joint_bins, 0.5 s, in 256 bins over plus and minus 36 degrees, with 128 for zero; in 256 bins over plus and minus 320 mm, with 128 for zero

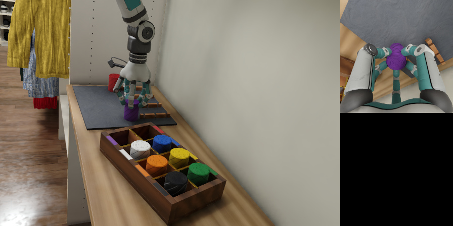R joints -21 48 99 0 33 21, 570 191 76, 0 -1 -100, 100 -1 0, 45, tips 0 -32 146, 30 -10 145, 18 24 146, -18 25 146, -28 -9 146. Torso joints 824. Base. Camera 358 -755 503, 32 85 -42, 95 -28 16

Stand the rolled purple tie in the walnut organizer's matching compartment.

128 118 132 128 133 128 48 128 128 128 128 128 128 128 128 128 128 128 128 128 128 128 128 128 128 128
